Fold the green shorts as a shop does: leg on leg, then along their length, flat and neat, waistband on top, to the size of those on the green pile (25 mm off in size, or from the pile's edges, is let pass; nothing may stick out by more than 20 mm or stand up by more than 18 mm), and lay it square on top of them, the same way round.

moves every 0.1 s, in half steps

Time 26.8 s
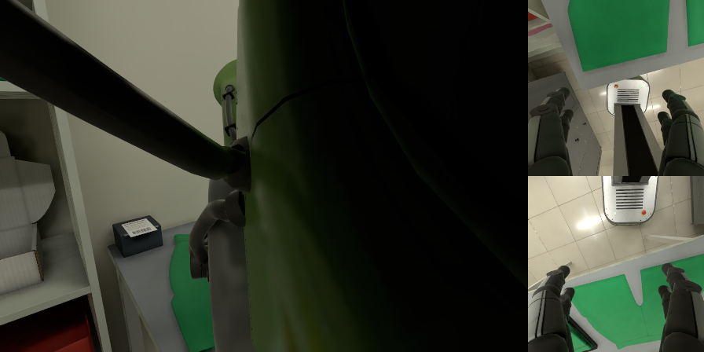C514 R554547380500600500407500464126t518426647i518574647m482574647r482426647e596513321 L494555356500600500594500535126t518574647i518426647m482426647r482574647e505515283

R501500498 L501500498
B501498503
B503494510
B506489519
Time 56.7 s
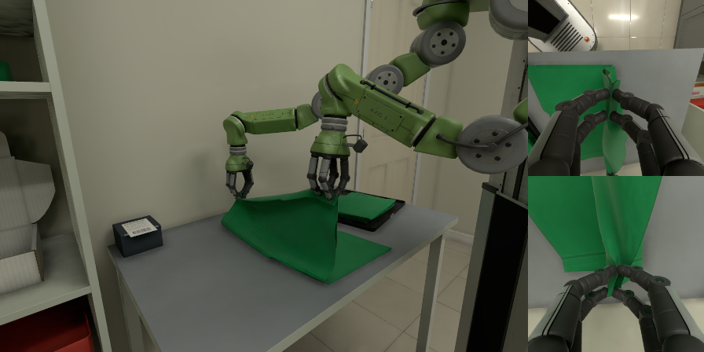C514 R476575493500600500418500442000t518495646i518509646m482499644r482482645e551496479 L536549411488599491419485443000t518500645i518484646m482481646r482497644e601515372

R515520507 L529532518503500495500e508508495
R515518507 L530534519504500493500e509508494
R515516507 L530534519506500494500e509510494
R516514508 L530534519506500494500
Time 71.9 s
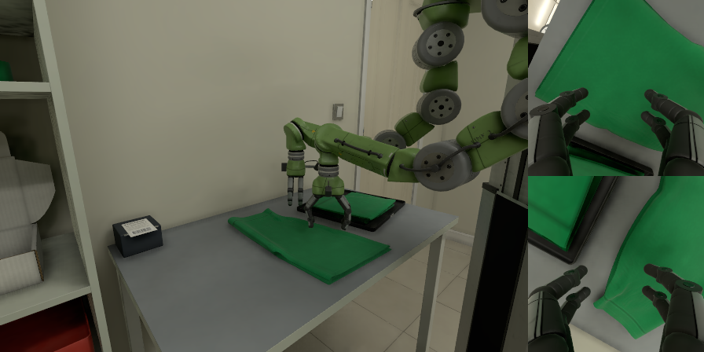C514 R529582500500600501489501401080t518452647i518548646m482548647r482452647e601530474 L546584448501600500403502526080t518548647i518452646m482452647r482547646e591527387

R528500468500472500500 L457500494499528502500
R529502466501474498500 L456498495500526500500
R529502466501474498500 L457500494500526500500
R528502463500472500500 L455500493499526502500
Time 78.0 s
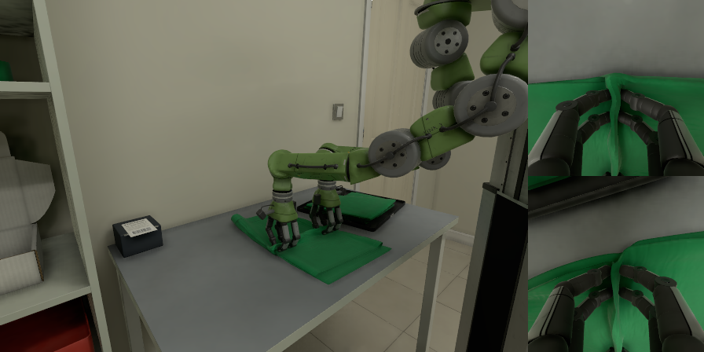C514 R551601472500600500558500418009t518487644i518512644m482511644r482488644e627535465 L512601445499600501443499582007t518512644i518489643m482489643r482510643e571522397

R503508499r500497502
R503508499m500503502 L505510496t500503502
R503506499r500497502 L505508496m500495502r500505502
Rm500504502r500496502 Li500495502
Lm500495502
R503506499i500504502
L503508495r500504502
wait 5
Rt500494502i500506502m500507502r500493502 Lt500505502i500493502m500493502r500506502
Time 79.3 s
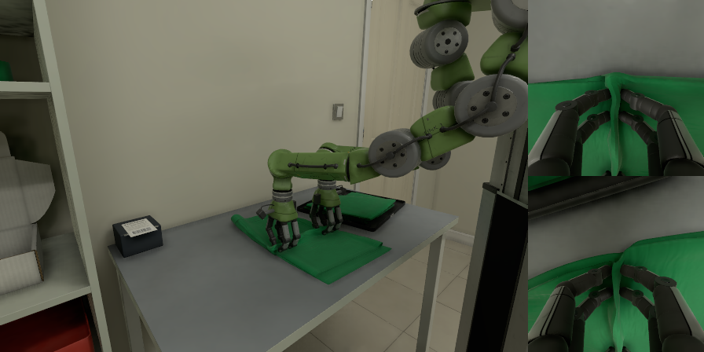C514 R551601472500600500558500418010t518487645i518513645m482512645r482488645e627535465 L512601445499600501443499582010t518513645i518487645m482486645r482513645e571522397

R501506498t500483503i500517503m500518503r500482503 Lt500517503i500483503m500483503r500518503
Rt500471502i500529502m500530502r500470502 Lt500529502i500471502m500471502r500530502
Rt500469501i500531501m500532501r500469501 Lt500531501i500470501m500470501r500531501
Rt500474499i500529500m500529500r500472500 Lt500526499i500472500m500472500r500528500
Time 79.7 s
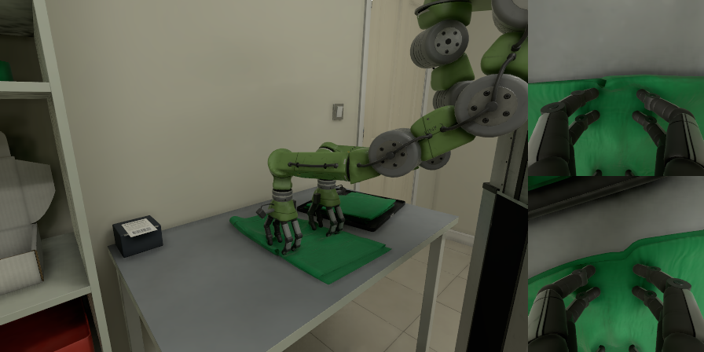C514 R550600471500600500558500418052t518463647i518532646m482532646r482468646e627535465 L512600445499600501443499582053t518536647i518468646m482468646r482533647e571522397

Rt500482498i500524499m500524499r500477499 Lt500518498i500477499m500477499r500522498
Rt500489499i500520499m500520499r500481499 Lt500513498i500480499m500479499r500518498
Rt500494499i500516499m500519499r500482499 Li500482499m500482499
Rt500502501i500512499m500515499r500486499 L505510496i500485499m500485499
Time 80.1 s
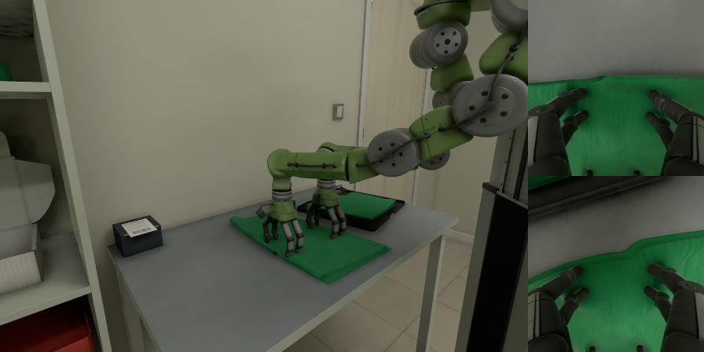C514 R550600472500600499558500418092t518445646i518554646m482553646r482449646e627535465 L512601445500600500443500582087t518553645i518450646m482450645r482555645e570522397

Rt500506501i500503500m500504500r500496500 Lt501503500i500489499m500489500r500504500
R506506499t500511501i500488501m500488501r500511501 Lt500495501i500503501m500504501r500494501
R506504499t500516500i500476501m500477500r500522500 L506508494t500488501i500513501m500515501r500486502
R504504498t500521498i500466497m500467497r500533497 Lt500481501i500523500m500524500r500477501
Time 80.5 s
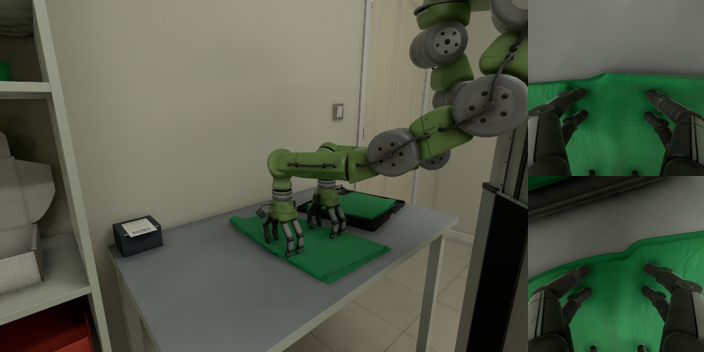C514 R551600471500600499558500418068t518459647i518543646m482541646r482459646e627535465 L512601445500600500443500582078t518547646i518453646m482452646r482550646e570522397

Rt500519497i500468495m500468495r500531495 Lt500478499i500531497m500532497r500469498
Rt500512498i500482497m500482497r500517497 L502508497i500524497
Rt500511499i500489499m500489499r500511499 Lt500487498i500516497m500517497r500482497
Rt500507500i500497501m500497501r500503501 Lt500490499i500508500m500508500r500491499
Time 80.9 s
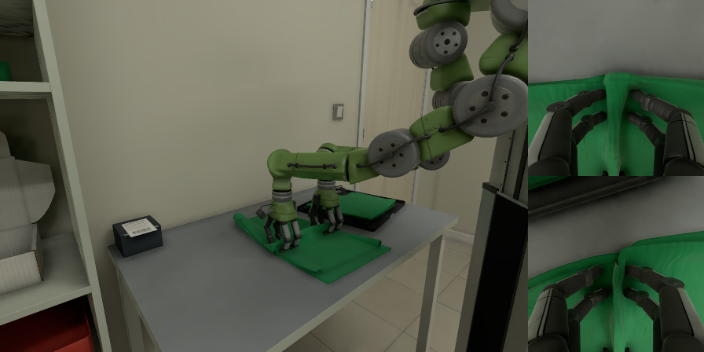C514 R550601472500600500558500418026t518476644i518518643m482517643r482483643e627535465 L512601445500600501443499582033t518529645i518480643m482480643r482523644e571522397

Rt500505501i500500502m500500502r500500502 Lt500493500i500502501m500502501r500497500
R502502497 L506506494i500499502m500499502r500500502
Ri500502502m500502502r500498502 Lr500501501
R502502497 L505508496t500498500i500498501r500501501
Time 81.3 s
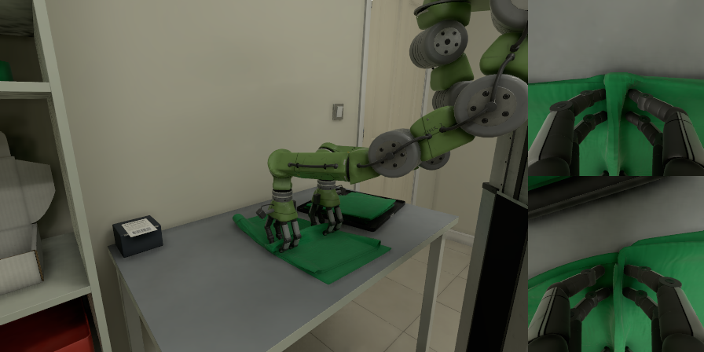C514 R550601472500600500558500418024t518478646i518518645m482517645r482483645e627535465 L512601445499600501443499582028t518525646i518481645m482481644r482523645e571522397

R500504496t500501501i500503502m500503502r500497502 Li500497501m500497501r500502501
Rm500503501
Li500496501r500503501
R500504496t500501500r500498501 Lt500500501m500496502
Rm500502501
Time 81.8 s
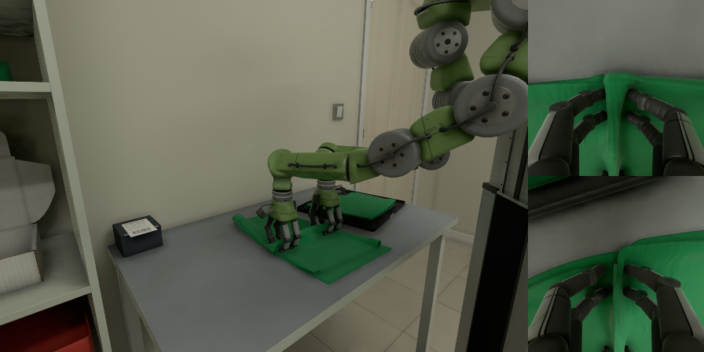C514 R550600471500600500558500418025t519478646i518519645m482518645r482482645e627535465 L512601445499600501443499582029t518525646i518480645m482480645r482523645e571522397

hold
Rm500502501 Lr500503501
R500504496 Lt500499500i500498501
hold
R499504497r500498501
R499504497
Li500498501
R499504494
hold
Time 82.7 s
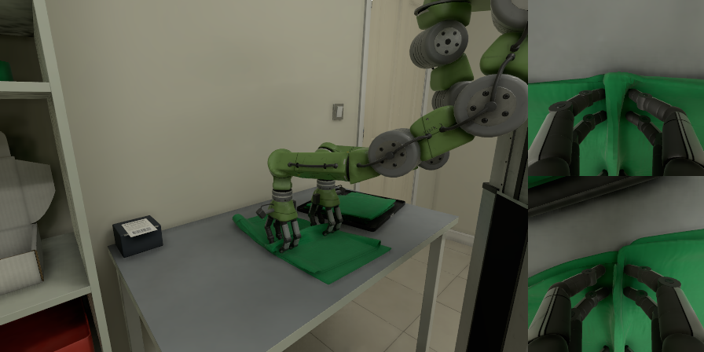C514 R550600471500600500558500418025t519478646i518519645m482518645r482482646e627535465 L512601445499600501443499582030t518525646i518479645m482480645r482523645e571522397

hold
hold
R499504497
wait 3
R499490497 L506494494
R499474497 L506480494
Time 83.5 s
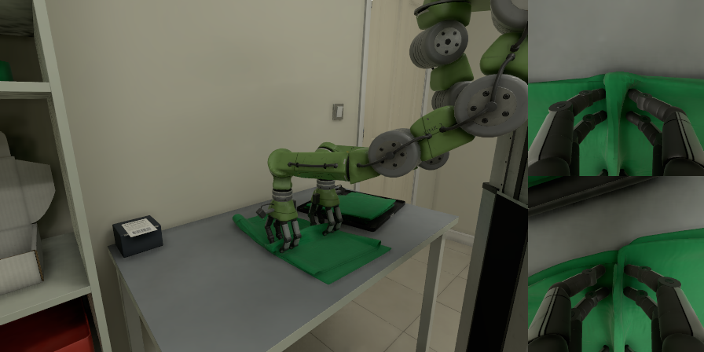C514 R550600471500600500558500418025t519478646i518519646m482518646r482482646e626535465 L512600445499600501443499582030t518525646i518479645m482480645r482524645e571522397

R499456497 L502458497
R502444497t500498500i500503500m500504500r500495500 L501442498
R504448498t500492500i500509500m500510500r500490500 L503450499t500506500i500493500m500493500r500504500
R503464499t500487500i500514500m500515500r500485500 L503464499t500511500i500487500m500488500r500510500
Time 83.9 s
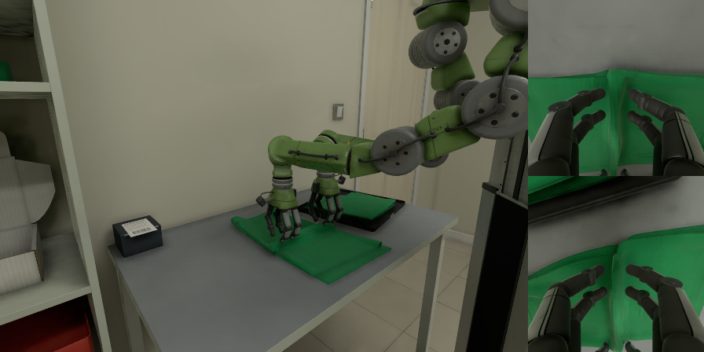C514 R550589471500600500558500418031t519476646i518523646m482523646r482477646e627533465 L512590445499600501443499582033t518525646i518476646m482476647r482526646e572520396

R500482500t500484500i500517500m500518500r500483500 L501480498t500516500i500483500m500483500r500515500
Rt500483500i500518500m500518500r500482500 Lt500517500i500481500m500482500r500518500
Rt500487500i500514500m500514500r500486500 L500500500t500513500
Lt500507500i500492500m500492500r500508500
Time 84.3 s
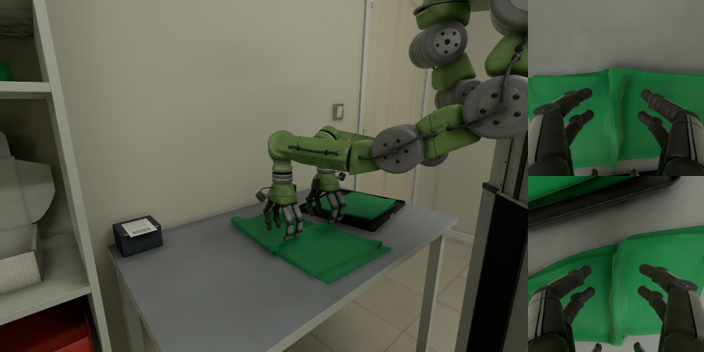C514 R550587471500600500558500418067t519458646i518541647m482541646r482459647e626532465 L512588445500600500443500582068t518543646i518458646m482458647r482542646e572520396

R501498498
R500498500t500504500i500496500m500496500r500504500 L504498498t500497500i500504500m500503500r500496500
R491496506t500505500i500495500m500495500r500505500 L509498494t500494500i500505500m500505500r500495500
R480496513t500505500i500495500m500495500r500505500 L515496491i500505500r500495500
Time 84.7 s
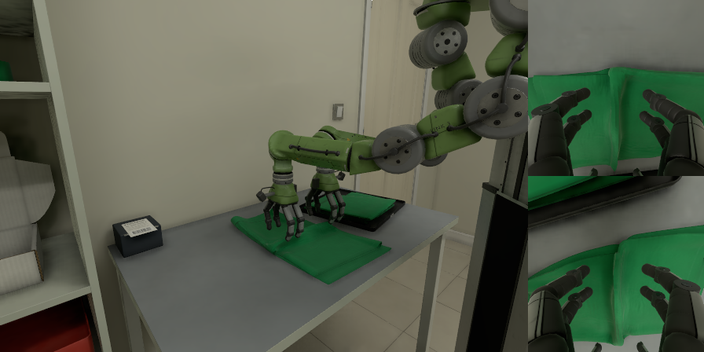C514 R549587472500600500557500418071t519457646i518543646m482544646r482457647e625532465 L513588444500600500443500582072t518544646i518456646m482456647r482544646e573520395

R464494522t500505500i500495500m500495500r500505500 L522494488t500495500i500505500m500505500r500495500
R456494529t500505500i500495500m500495500r500505500 L529494485t500495500i500505500m500505500r500495500
R452494531t500505500i500495500m500495500r500505500 L534494484t500495500i500505500m500505500r500495500
R452496531t500505500i500495500m500495500r500505500 L534496484t500495500i500505500m500505500r500495500
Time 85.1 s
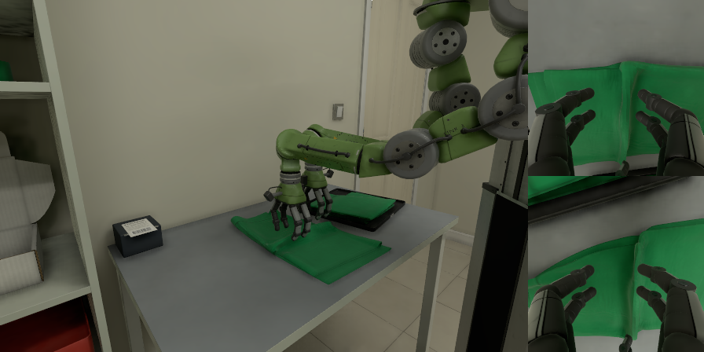C514 R539586478501600499557499418059t519463646i518538646m482538646r482462647e615531467 L519587441499600500443499582060t518537646i518462646m482462647r482538646e578522391

R450496530t500505500i500495500m500495500r500505500 L536496485t500495500i500505500m500505500r500495500
R451496528t500505500i500495500m500495500r500505500 L537498486t500495500i500505500m500505500r500495500
R452496526t500505500i500495500m500495500r500505500 L537498486t500495500i500505500m500505500r500495500
R452496524t500505500i500495500m500495500r500505500 L539498487t500495500i500505500m500505500r500495500
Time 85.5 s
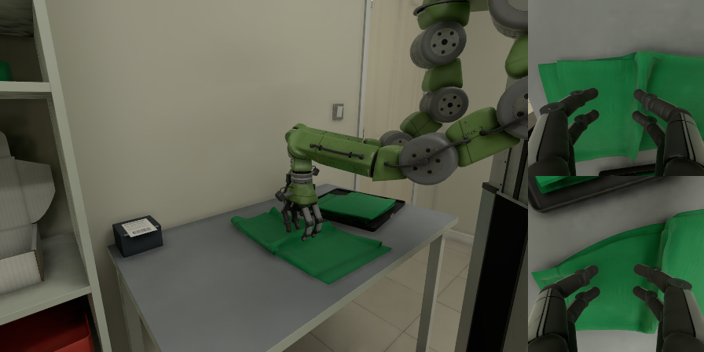C514 R530586483501600499558499418049t519468646i518533647m482533646r482467647e603530470 L525586439499600501443499582050t518532647i518467646m482466647r482533646e585524387

R449498524t500505500i500495500m500495500r500505500 L543500489t500495500i500505500m500505500r500495500
R447500523t500505500i500495500m500495500r500505500 L547502490498500499500t500495500i500505500m500505500r500495500
R443502523t500505500i500495500m500495500r500505500 L552504488t500495500i500505500m500505500r500495500
R440502523t500505500i500495500m500495500r500505500 L557506489t500495500i500505500m500505500r500495500
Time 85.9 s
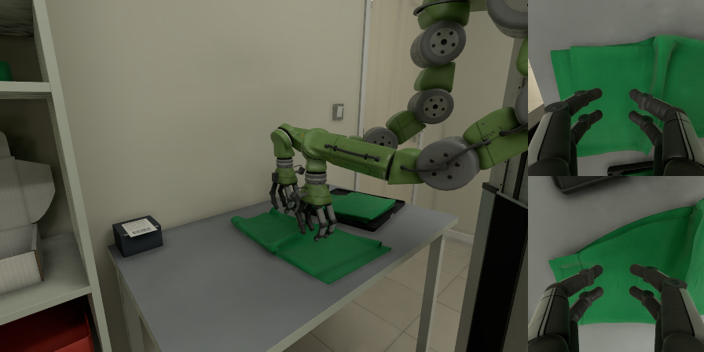C514 R516586490501600500558499418036t519475646i518527647m482527646r482473647e591526473 L536586436500600500443500582036t518525646i518473646m482473647r482527646e592526382

R440504523t500505500i500495500m500495500r500505500 L557506489t500495500i500505500m500505500r500495500
R443504523t500505500i500495500m500495500r500505500 L556506491t500495500i500505500m500505500r500495500
R450506518t500505500i500495500m500496500r500505500 L552508493t500495500i500505500m500506500r500495500
R457508515t500505500i500495500m500496500r500505500 L545510493t500495500i500504500m500505500r500496500
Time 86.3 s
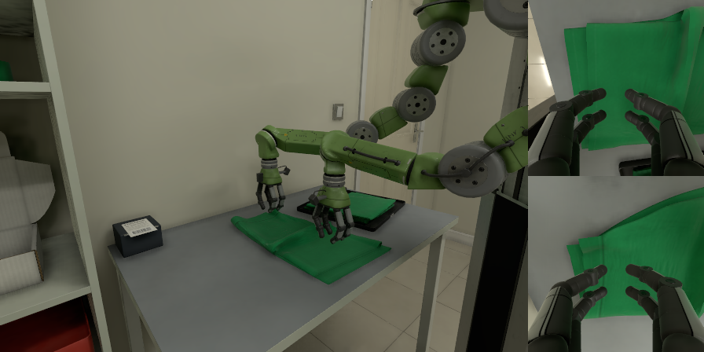C514 R504587494501600500557499418025t519481646i518522647m482522646r482478647e578521477 L547588435499600500443500582026t518520646i518478646m482478647r482522646e599527376

R467508510t500505500i500495500m500496500r500505500 L535510494t500495500i500505500m500506500r500496500
R478508505t500505500i500495500m500496500r500505500 L524510496t500495500i500505500m500506500r500495500
R488510504t500505500i500495500m500496500r500505500 L515512498t500495500m500506500
R493512503t500505500i500495500m500496500r500505500 L510514499t500495500i500505500m500506500r500495500
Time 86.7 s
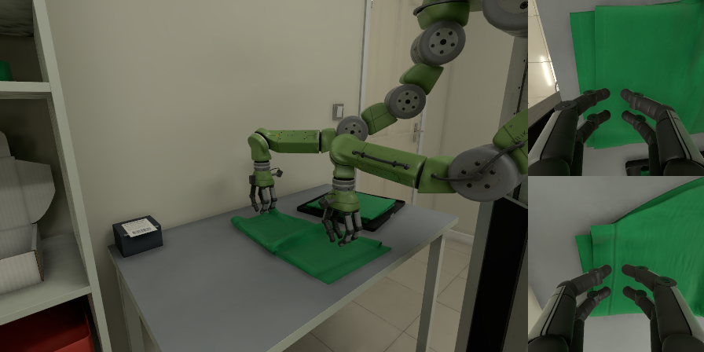C514 R497590497501600500558499418012t519488646i518515647m482517646r482485647e571517478 L554591434500600500443500582013t518513646i518484646m482485647r482516646e602528373

R496516502t500505500i500495500m500496500r500505500 L507516500t500495500i500505500m500506500r500495500
R496518500t500505500i500495500m500496500r500505500 L506518499t500495500m500506500r500495500
R498520499t500505500i500495500m500496500r500505500 L506522499t500495500i500505500m500506500r500495500
R498520499i500495500m500495500r500505500 L504524498t500496500i500505500m500506499r500495500
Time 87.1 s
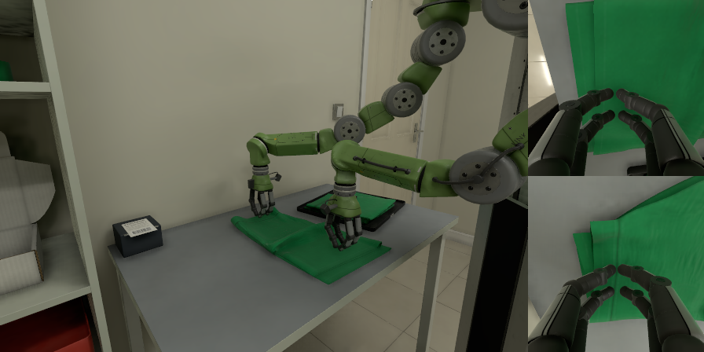C514 R496594497500600500558500418000t519494646i518510647m482512646r482490647e570517479 L555595434500600499443500582001t518506647i518489646m482492647r482511647e602529373

R500518500i500495500m500495500r500505500 L503518499i500505500r500495500
R500512500i500495500m500495500r500504500 L503512499i500505500m500502500r500495500
Rm500495500 L503506499t500497498i500505498m500505498r500495498
Rt500502499i500496498m500498499r500503499 Lt500494498i500507497m500508497r500493497
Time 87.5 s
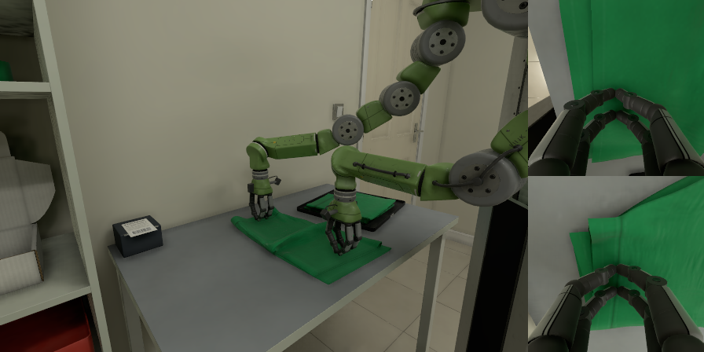C514 R496598497500600500558500418000t519494647i518507648m482508647r482494647e569517479 L555598434500600500443500582000t518505647i518492647m482494647r482507647e602530373

Rt500505498i500492496m500495497r500507497 Lt500495498i500506497m500507497r500495497
Rt500506498
Ri500493497m500495498
R501500498t500505498 L501502498r500495498
R503502499 L501504498t500497498i500505497
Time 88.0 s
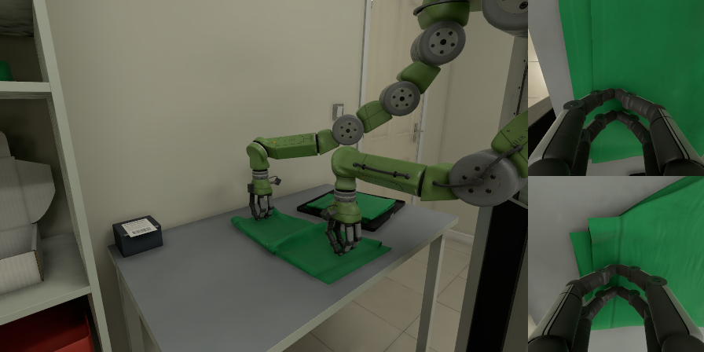C514 R495598497500600500558500418000t519495647i518507647m482508646r482495647e568517479 L555598434500600500443500582000t518504647i518492647m482495647r482508646e602530373

Rt500504498i500494497m500495498 L501504498i500505498
R503500499r500505498 L501504498
R501500498 L503504499m500505498r500496498
R501502498 L503504499i500505498r500495498
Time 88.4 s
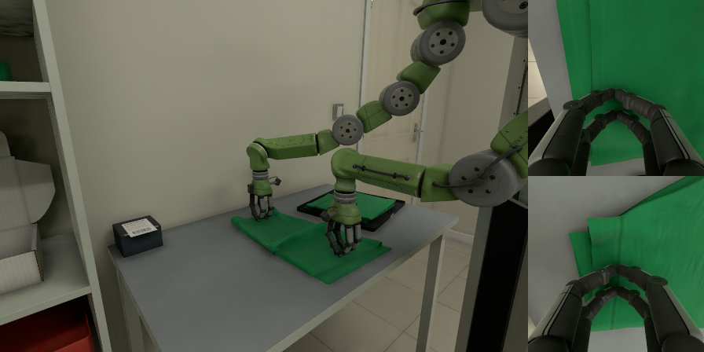C514 R496598497500600500557500418000t519495647i518507647m482508646r482495647e568517479 L555600434500600500443500582000t518505646i518492647m482495647r482508646e602530373

Rt500508496i500488495m500490496r500511495 L501504498t500488494i500517491m500518490r500483491
R503502499t500517490i500475486m500477487r500524486 L501504498t500479488i500530482m500530481r500471482
Rt500525484i500464475m500466477r500534475 L502504497t500475485i500535477m500535476r500466477
R502500501i500464475m500466477 L503504495i500534477m500534476
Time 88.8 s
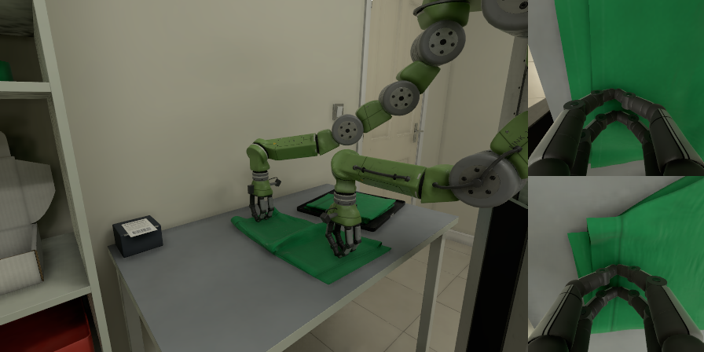C514 R496599497500600500558500418000t519497646i518506646m482507645r482497646e568516479 L555600434500600500443500582000t518503646i518493646m482497646r482507646e602531373

R498500503t500524485r500533476 L507506493
R497500505 L508506491
R496500507 L509506489
R497502505 L509506487
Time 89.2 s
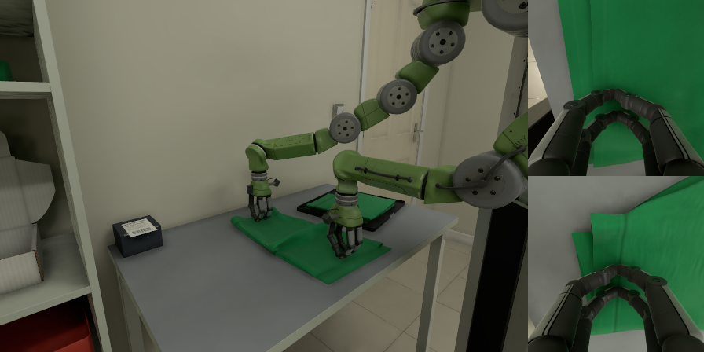C514 R495600499500600500557500418000t519497646i518506646m482507645r482497646e566515480 L556601433499600500443500582000t518503646i518493646m482497646r482507646e603531372

R497500505 L509506487
R498500506 L510506488
R498502506 L510506488
R497502505 L510506488
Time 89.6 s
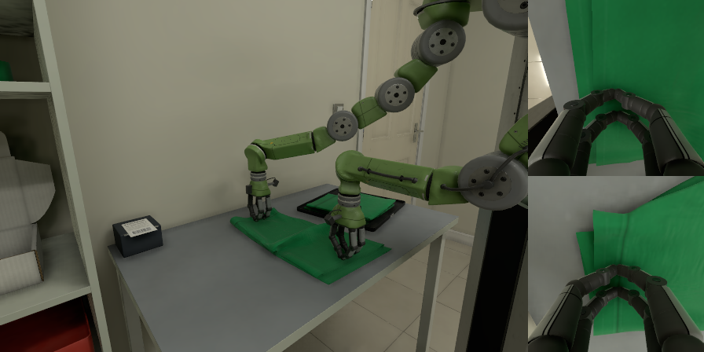C514 R493600500500600500558500418000t519497646i518506646m482507645r482497646e565513481 L557601431499600500443499582000t518503646i518493646m482497646r482507646e604531370

R497502505 L510506488
R497502508 L510506488
R497502508 L509506487
R497502508 L509506487
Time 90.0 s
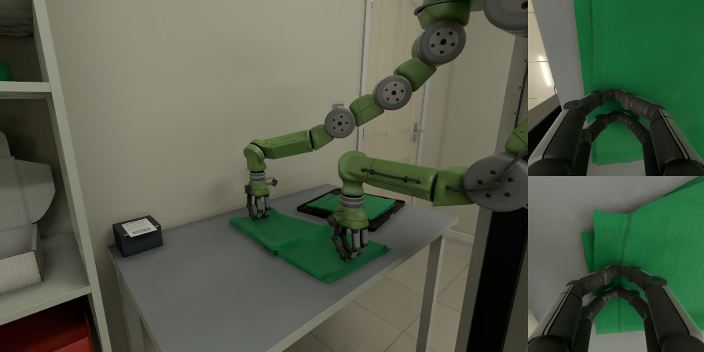C514 R493600501500600500557499418000t519497646i518506646m482507645r482497645e563511482 L558601429499600500443499582000t518503646i518493646m482497646r482507646e605531368

R498502506 L509506489
R500502504
L506506494
hold
hold
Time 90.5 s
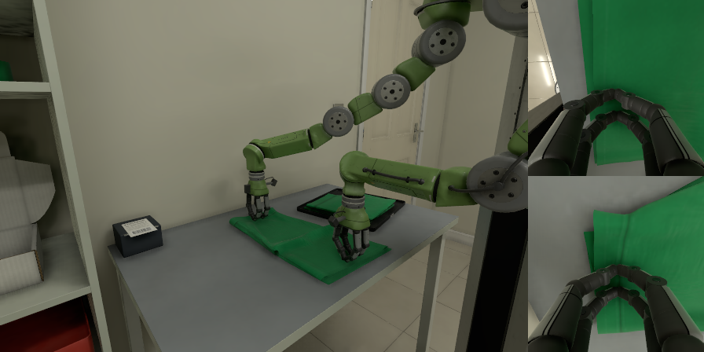C514 R492600502500600500557500418000t519497646i518506646m482507645r482497645e562510483 L559601428499600500443499582000t518503646i518493646m482497646r482507646e606531367

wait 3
R502504501 L504506493
hold
R501502503 L507506493
R498502503 L508506491
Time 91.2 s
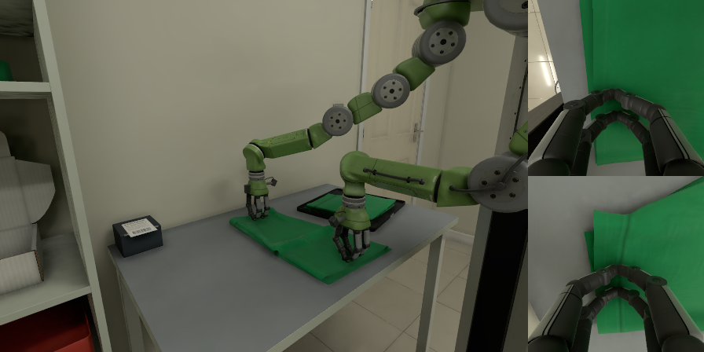C514 R492600502500600500557499418000t519497646i518506646m482507645r482497645e561509483 L559601428499600500443500582000t518503646i518493646m482497646r482507646e606531367

R497502505 L508506491
R500502504 L507506493
R500502504 L508506491
R500502504502498501500 L508506491
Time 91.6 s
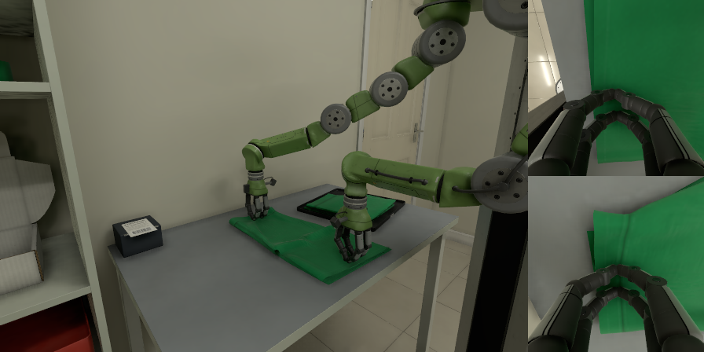C514 R491600503500600499557499418000t519497646i518506646m482507645r482497645e559507484 L560601427499600500443499582000t518503646i518493646m482497646r482507646e607530366

R500502504 L506506490
R500502504 L506506490
L507506493
R502500504 L506506494
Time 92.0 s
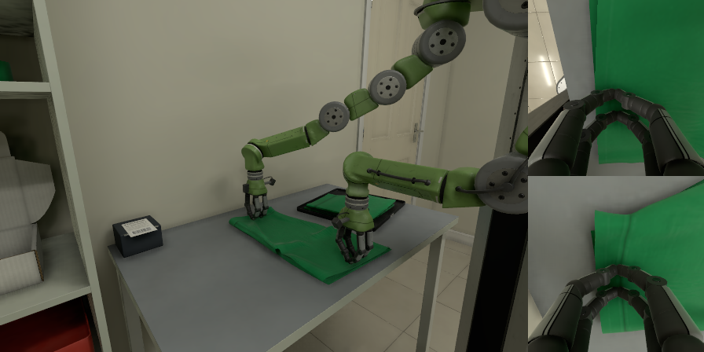C514 R491600504500600500558500418000t519497646i518506646m482507645r482497645e558506484 L561601426499600500443500582000t518503646i518493646m482497646r482507646e608530365

L506506494
hold
R502502501
hold
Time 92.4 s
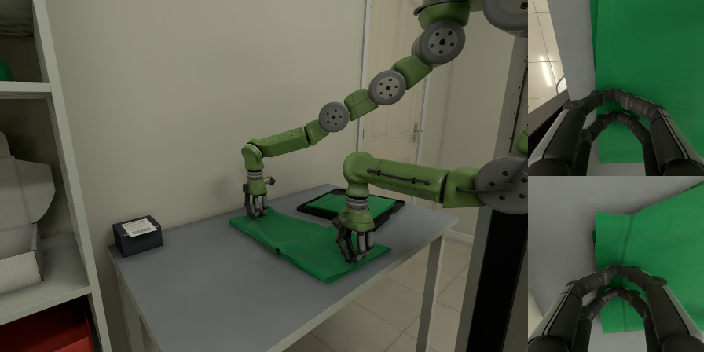C514 R490600504500600500558500418000t519497646i518506646m482507645r482497645e558506485 L561601426499600500443499582000t518503646i518493646m482497646r482507646e608530365

hold
hold
R502492501 L503498495
R503482499t500514491i500474484m500477486r500522485 L503490495t500486491i500524485m500523485r500476485
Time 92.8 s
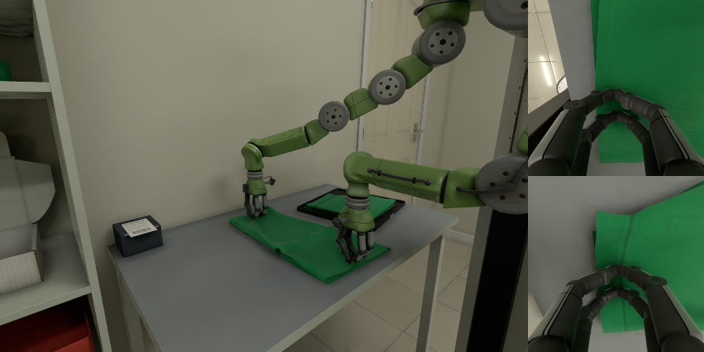C514 R490599504500600500558500418000t519497646i518506646m482507645r482497645e559506484 L561600425500600500443500582000t518503646i518493646m482497646r482507646e608530365

R504472498t500489499i500503497m500504498r500494498 L503478499t500511500i500496498m500494498r500504498
R506464494t500470501i500530500m500529501r500467501 L501470503t500530501i500471501m500467501r500529501
R509466494t500466501m500533502r500468502 L498472503t500535502i500467502r500533502
R513472491t500473501i500531502m500529502r500469502 L495476504t500527501i500471502m500469502r500529502
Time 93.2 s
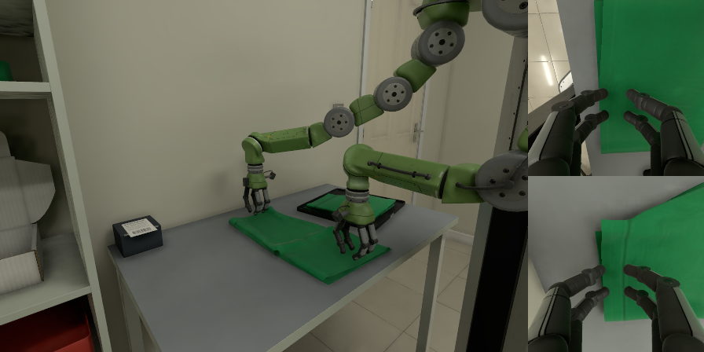C514 R491593504500600500558500419038t519471647i518525647m482526647r482475647e563511483 L561595426500600500443500582038t518528647i518474647m482475647r482527647e608529365

R522478488500498500500t500488500 L484478506i500485500m500484500
R537482483497496501500i500508500 L473480509501500498500
R554484475496494502500 L459482512
R566484471498494503500 L454484513503500499500
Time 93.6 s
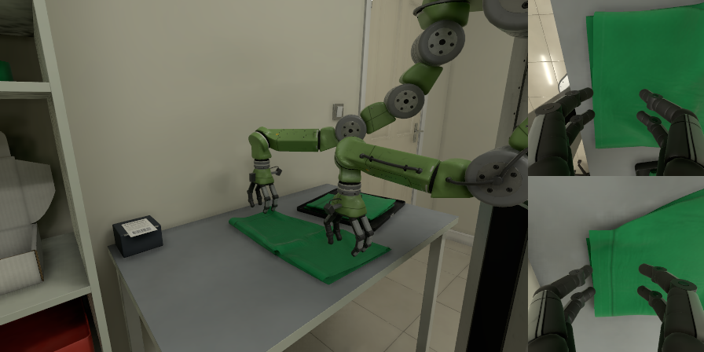C514 R498589500498600499560500420065t519459647i518541647m482541647r482459647e574518480 L555591428501600500443500582065t518541647i518459647m482460647r482541647e605528369

R575486467498492503500 L448486514504498498500
R578488467496492502500 L444488514
R579492465497492501500 L441488514504500498500
R576494466497492501500 L443492516
